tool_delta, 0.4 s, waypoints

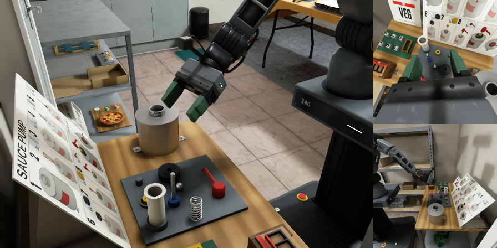R -18 344 613, -60 55 -57, -74 -11 67, 63. Camera 577, -1 54 84, 100 2 0

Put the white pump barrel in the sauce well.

R517451649519505502500
